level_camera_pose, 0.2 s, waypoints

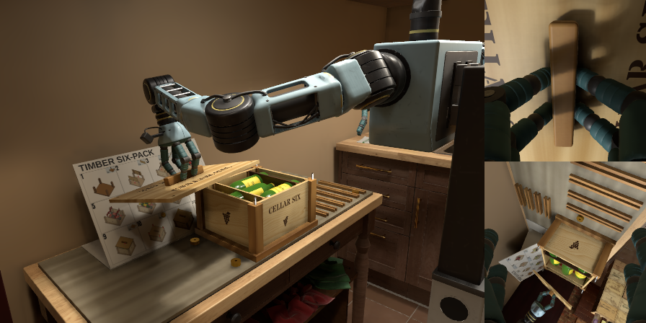R 392 236 1359, -65 74 -15, 68 48 -56, 112, tips 19 -66 131, 19 65 131, -19 66 131, -19 -66 131. L -159 275 878, 22 97 -13, -74 26 62, 13, tips 19 13 130, 19 -16 131, -19 -16 131, -19 14 131. Base. Camera 533, -1 27 96, 100 3 0
R598559590435574485568548444112t500500500i500500500m500500500r500500500 L460569469522597487426526562013t500500500i500500500m500500500r500500500 B500500500

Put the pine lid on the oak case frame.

Rt500500501i500501500m500501500r500499500 L484562492524594475431535563000t500476486i500538475m500537476r500463475
